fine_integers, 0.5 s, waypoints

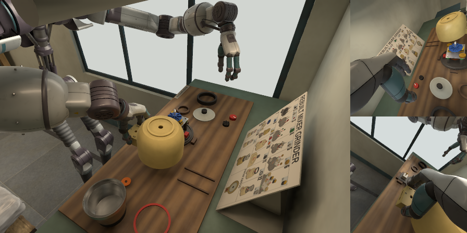R 625 -123 129, 1 0 -100, -2 100 0, 59, tips 22 19 153, 34 98 155, 9 98 155. L 808 308 236, 0 0 -100, -72 70 0, 67, tips 21 -14 153, 33 -101 155, 9 -102 155. Base. Camera 1026 -508 629, -40 67 -62, 87 50 -2
62526,-12294,12885,-333,31348,-31,5898,2180,1875,15330,3445,9794,15471,902,9832,15487,80850,30775,23551,12238,-28933,9,6680,2139,-1417,15347,3344,-10116,15474,913,-10160,15463,0,0,0

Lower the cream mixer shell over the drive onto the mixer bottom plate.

60236,-2440,21230,-84,30897,85,4450,2638,6922,13702,3178,6964,14871,786,7249,14714,80849,30775,23497,12237,-28937,10,6681,2143,-1429,15349,3351,-10067,15460,916,-10153,15468,-3,0,-1
